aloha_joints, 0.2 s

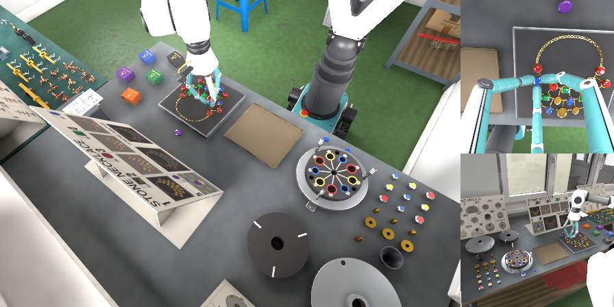R joints 106 66 -87 107 -88 95 -13, 519 -285 71, 0 0 -100, -58 -81 0, 11, tips 0 -11 200, 12 7 199, -10 6 200. Torso joints 187. Base. Camera 898 60 668, -37 -29 -88, -51 86 -7
[1.847, 1.152, -1.527, 1.872, -1.527, 1.651, -0.227, 0.06, 0.000, -0.011, 0.200, 0.012, 0.007, 0.199, -0.010, 0.006, 0.200, 0.187, 0.000, 0.000, 0.000]

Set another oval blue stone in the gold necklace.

[1.837, 1.250, -1.517, 1.956, -1.522, 1.656, -0.458, 0.00, 0.000, -0.007, 0.198, 0.008, 0.004, 0.197, -0.006, 0.002, 0.198, 0.187, 0.000, 0.000, 0.000]
